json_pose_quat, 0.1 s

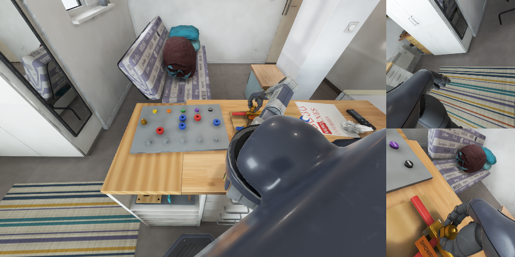R 310 -778 987, 0 0 -100, 93 -36 0, 22, tips 17 28 124, 23 65 125, 6 67 125, -10 40 61, -21 40 55. L 422 329 1065, 0 0 -100, -100 0 0, 96, tips 15 12 123, 21 -106 124, 4 -106 125, -13 -107 122, -28 -104 102. Base. Head -45 48. Camera 88 -56 1550, 47 -47 -74, -71 -71 0
{"right": {"position": [0.310, -0.778, 0.987], "rotation": [0.001, -0.824, -0.566, 0.000], "gripper": 0.022, "thumb": [0.017, 0.028, 0.124], "index": [0.023, 0.065, 0.125], "middle": [0.006, 0.067, 0.125], "ring": [-0.010, 0.040, 0.061], "little": [-0.021, 0.040, 0.055]}, "left": {"position": [0.422, 0.329, 1.065], "rotation": [0.001, 0.707, -0.707, -0.001], "gripper": 0.096, "thumb": [0.015, 0.012, 0.123], "index": [0.021, -0.106, 0.124], "middle": [0.004, -0.106, 0.125], "ring": [-0.013, -0.107, 0.122], "little": [-0.028, -0.104, 0.102]}, "base": [0.000, 0.000, 0.000], "head": [-0.784, 0.837]}

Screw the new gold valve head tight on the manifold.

{"right": {"position": [0.311, -0.779, 0.988], "rotation": [0.002, -0.834, -0.552, 0.000], "gripper": 0.008, "thumb": [0.014, 0.036, 0.122], "index": [0.023, 0.064, 0.124], "middle": [0.006, 0.063, 0.124], "ring": [-0.010, 0.040, 0.059], "little": [-0.021, 0.040, 0.053]}}
